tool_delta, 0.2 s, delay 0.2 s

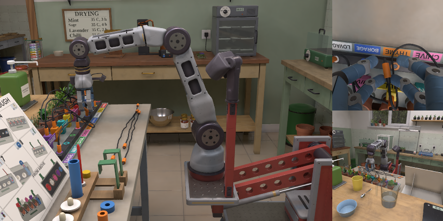R -341 401 1346, -1 100 9, 11 9 -99, 29, tips 18 -22 147, 18 22 146, -18 11 146, -18 -12 147. Base. Camera 1295, -1 30 95, 100 2 0

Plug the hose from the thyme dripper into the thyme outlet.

R556475489507520476501t500500500i500500500m500494498r500507498 B500500500
